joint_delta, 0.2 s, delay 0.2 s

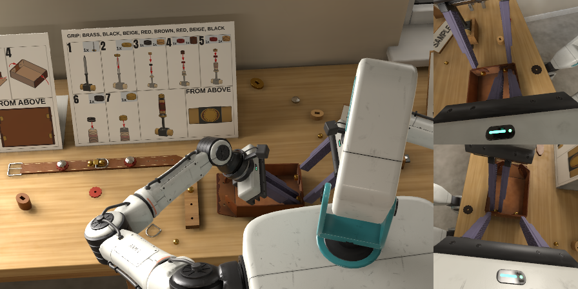R joints 68 42 -78 100 88 -62 -30, 474 -60 53, 6 51 -86, 99 -12 0, 84. L joints 56 33 -71 91 97 -60 -54, 447 -17 30, -9 -70 -71, -99 13 0, 13. Torso joints 334. Base. Camera -491 271 1407, 63 -7 -77, -14 -99 -2

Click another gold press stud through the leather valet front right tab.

R497495492499489500509501 L513512497502516497494515 B500500500
